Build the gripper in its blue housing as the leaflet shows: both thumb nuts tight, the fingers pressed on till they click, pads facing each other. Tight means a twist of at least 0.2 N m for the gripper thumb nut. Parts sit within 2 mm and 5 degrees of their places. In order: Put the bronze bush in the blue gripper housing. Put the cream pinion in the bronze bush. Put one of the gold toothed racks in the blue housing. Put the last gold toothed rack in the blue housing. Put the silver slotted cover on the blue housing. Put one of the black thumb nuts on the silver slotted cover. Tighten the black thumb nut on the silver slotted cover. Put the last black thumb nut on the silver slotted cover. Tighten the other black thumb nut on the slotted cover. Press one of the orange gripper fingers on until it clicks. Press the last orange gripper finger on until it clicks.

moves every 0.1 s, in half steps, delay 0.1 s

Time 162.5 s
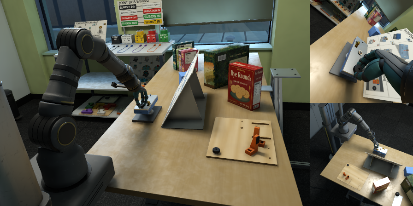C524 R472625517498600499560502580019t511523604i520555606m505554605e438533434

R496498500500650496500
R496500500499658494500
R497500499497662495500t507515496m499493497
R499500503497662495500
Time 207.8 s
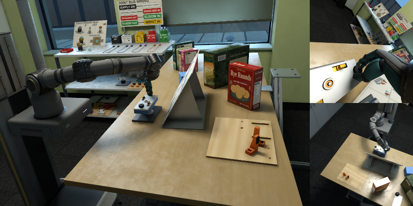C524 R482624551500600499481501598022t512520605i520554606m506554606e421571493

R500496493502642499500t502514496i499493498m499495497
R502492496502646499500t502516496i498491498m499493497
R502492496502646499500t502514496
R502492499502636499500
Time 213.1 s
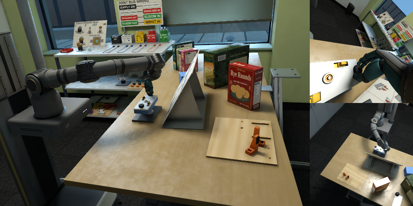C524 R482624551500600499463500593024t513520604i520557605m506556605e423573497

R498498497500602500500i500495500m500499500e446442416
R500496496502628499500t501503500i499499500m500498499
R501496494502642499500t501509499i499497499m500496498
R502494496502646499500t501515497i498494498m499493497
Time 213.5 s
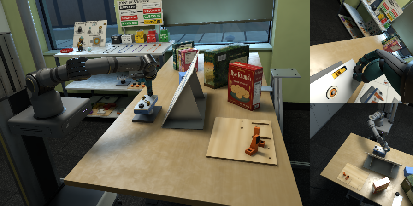C524 R481624551500600498508502600022t512520604i521554606m506555606e416565486

R502494496502646499500t501514496i498492497m499492497
R502492496502634499500t501515496i498491497m499491497
R502492496502622496500
R502492496502608496500
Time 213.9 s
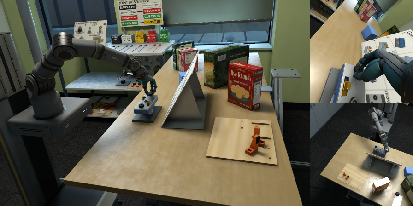C524 R482624551498600498576503565018t512523604i520553605m505554605e405541495

R501492497502602496500
R501494497501606497500
R499494498501614497500
R498496501498626497500e487518612
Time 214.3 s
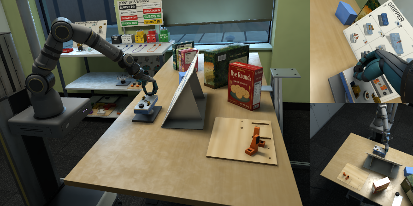C524 R482624551498600501599502513018t512523604i520554605m505554605e398531521

R497498499495636496500
R496500500496644498500
R496500500494648499500
R497500499497648499500
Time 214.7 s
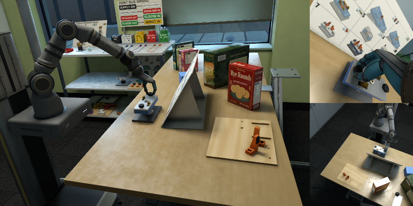C524 R482624551499600501584501445018t512523604i520554605m505554606e397534537

R497500499497646502500
R497500499498616501500
R498500501498572501500
hold
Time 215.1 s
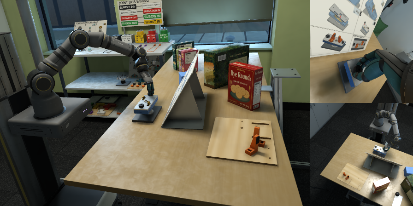C524 R482624550501600500515500401018t512522604i520553605m505554606e408551546

hold
R498500501
hold
Rt501510498i500495499m500494498
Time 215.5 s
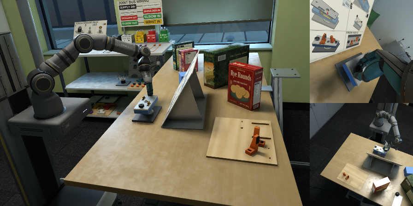C524 R482624550501600500506500400018t512523604i520553605m505554606e409552547

R498500501499494503500t500502500i500499500m500499500
R497498502499478503500t500499500i500501500m500501500
R496496500501438502500t500498500i499501500m500501500
R496494500500398500500t500498500i499501500m500501500
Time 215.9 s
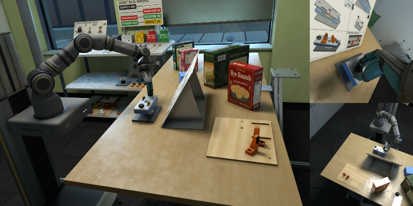C524 R482624551500600500512500401021t512522605i520555606m505556606e408552547

R497494499500368500500t500497500i500502500m500502500
R497494499500356500500t500495500i500505499m500506499
R500496500500352500500t501497500i500505499
R502494499500352500500t501499500i500503500m501503500
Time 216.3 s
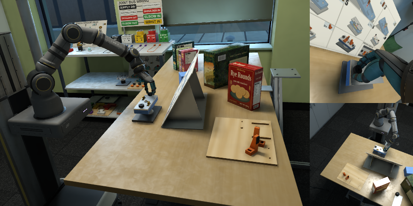C524 R482623551500600500572500431029t512518605i520559605m505559606e399539542

R502494499500362500500i500501500m501501500
R501494497503372501500
R502494496503384501500
R506492494502392499500
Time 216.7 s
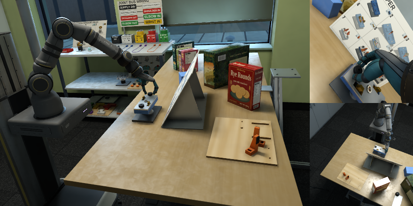C524 R481623551498600499600502499031t512518605i520561605m505561606e395531529

R506492494502394499500
R506492494503392498500e551570313
R505492492504384500500m500499500
R505492492506372499500
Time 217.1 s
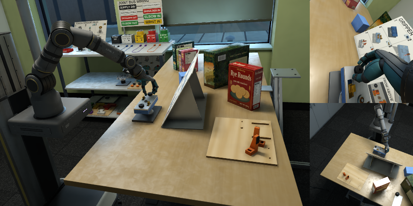C524 R481624551498600497583503555031t512518605i520561605m505561605e402534507

R505492492507360500500
R501496494507354500500
R501500494507350503500
R501506494505350504500
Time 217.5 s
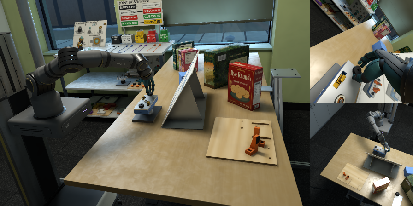C524 R482623551501600497523502597030t512518605i520561605m505561605e412556485

R500508496505378504500
R498506497505422504500
R495504496
hold
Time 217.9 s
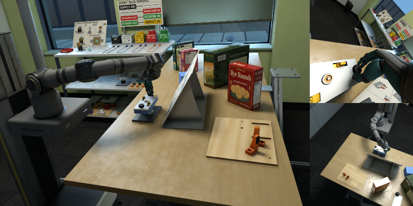C524 R482624551501600500462500593030t512518605i520561605m505561605e422572496

hold
hold
R499500498498504501500t500504500i500497500m500496500
R499498498498510501500t500505500i500496500m500495500
R499498498498518501500t500505500i500496500m500494500
